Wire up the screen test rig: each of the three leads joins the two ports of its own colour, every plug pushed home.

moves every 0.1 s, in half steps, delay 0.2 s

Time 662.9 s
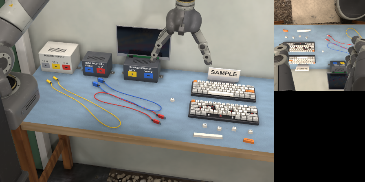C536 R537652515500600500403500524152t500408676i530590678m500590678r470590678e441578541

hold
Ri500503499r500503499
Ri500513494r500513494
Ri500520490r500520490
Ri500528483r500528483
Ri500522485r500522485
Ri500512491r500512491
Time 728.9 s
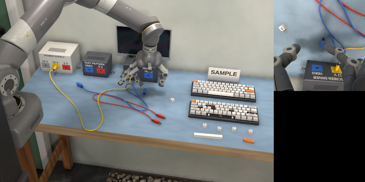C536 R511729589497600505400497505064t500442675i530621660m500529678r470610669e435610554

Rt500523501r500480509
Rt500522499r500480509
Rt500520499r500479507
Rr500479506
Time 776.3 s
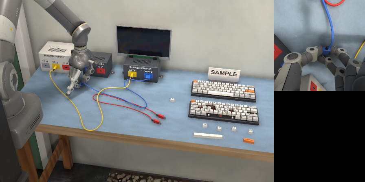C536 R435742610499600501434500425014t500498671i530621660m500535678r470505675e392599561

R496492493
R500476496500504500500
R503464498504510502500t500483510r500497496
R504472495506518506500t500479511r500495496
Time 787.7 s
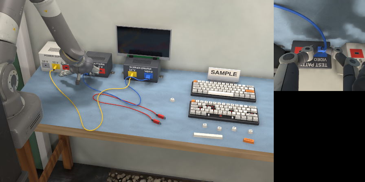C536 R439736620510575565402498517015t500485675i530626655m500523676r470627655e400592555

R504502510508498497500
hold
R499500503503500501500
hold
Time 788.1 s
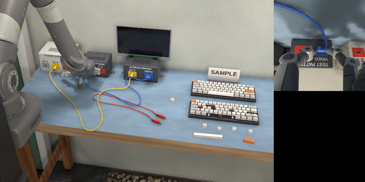C536 R440737622510569572401498516015t500485675i530626655m500523676r470627655e401597559

R500500500500500500500
hold
hold
hold
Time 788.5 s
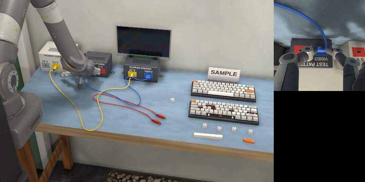C536 R440737622510568573401498516015t500485675i530626655m500523676r470627655e401597559

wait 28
R499500503
R499500506
R500500507
R501500509
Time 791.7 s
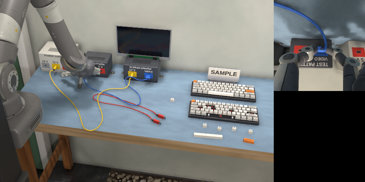C536 R440737623510568572401498516015t500485675i530626655m500523676r470627655e401597559

R503500508
R503500508
R502500511
hold
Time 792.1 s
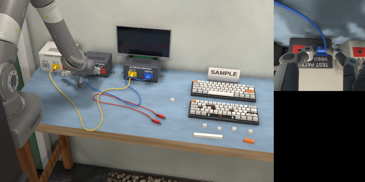C536 R440737624510568572401498516015t500485675i530626655m500523676r470627655e401597559

hold
hold
hold
hold
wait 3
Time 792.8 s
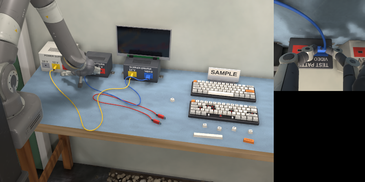C536 R440737624510568572401498516015t500485675i530626655m500523676r470627655e401597559

hold
hold
hold
hold
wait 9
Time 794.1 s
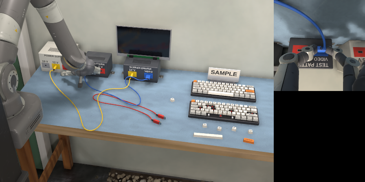C536 R440737624510568572401498516015t500485675i530626655m500523676r470627655e401597559

hold
hold
hold
hold
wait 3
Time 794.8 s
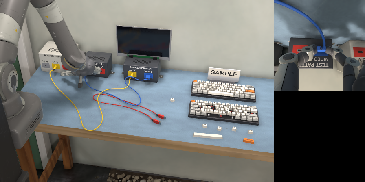C536 R440737624510568572401498516015t500485675i530626655m500523676r470627655e401597559

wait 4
R502498511
R502498515
R502498518
R502498522
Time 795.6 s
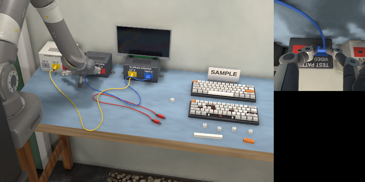C536 R440737624510569572401498516015t500485675i530626655m500523676r470627655e401597559

hold
hold
R500498512
R499498503
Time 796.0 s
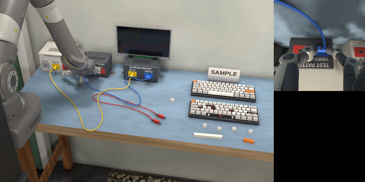C536 R440737624511569572401498517015t500486674i530626655m500524676r470627655e401597559

R498498501
hold
hold
Rt500496502m500503500
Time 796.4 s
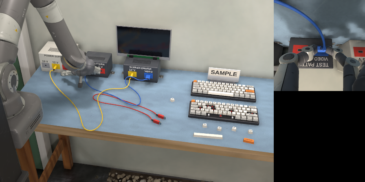C536 R440737624510568572401498516015t500485675i530626655m500524676r470627655e401597559

Rt500494503m500505500
Rt500493503m500507500
Rt500493503r500499501
Rm500499500
